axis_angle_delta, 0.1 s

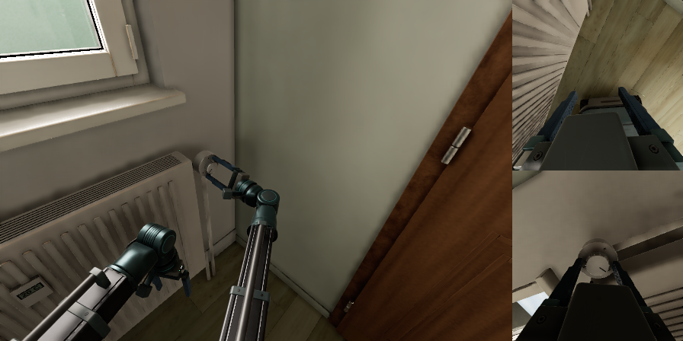R 838 32 750, 53 85 1, -40 25 -88, 58. L 541 69 511, 0 0 -100, 0 -100 0, 80. Camera 251 -192 1207, 79 10 -60, 17 -98 5

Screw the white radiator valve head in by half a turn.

right position: 0.2 0.3 0.0; rotation: 0.57 0.82 -0.02 2.1
left position: 0.0 0.0 0.0; rotation: -0.21 -0.98 0.05 0.1
